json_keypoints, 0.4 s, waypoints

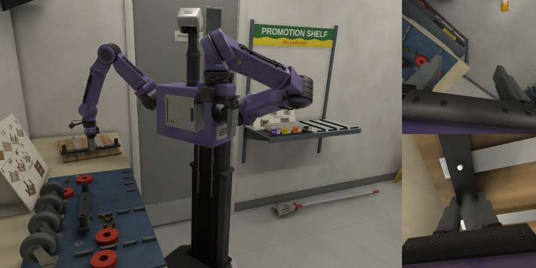R 247 -558 45, 0 0 -100, -39 -92 0, 34. L 437 392 358, 0 0 -100, 0 100 0, 94. Base. Camera 1041 805 550, -76 -58 -27, -61 79 2
{"right": {"points": [247.1, -558.0, 165.4, 257.8, -533.1, 45.5, 237.0, -582.7, 45.4]}, "left": {"points": [437.4, 391.5, 477.7, 437.3, 448.6, 357.7, 437.3, 334.6, 357.6]}, "base": [0.0, 0.0, 0.000]}

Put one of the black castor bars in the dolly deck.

{"right": {"points": [246.6, -557.2, 162.5, 255.4, -537.0, 42.6, 238.5, -577.3, 42.5]}, "left": {"points": [437.1, 392.1, 477.6, 437.1, 449.1, 357.6, 437.1, 335.1, 357.5]}}
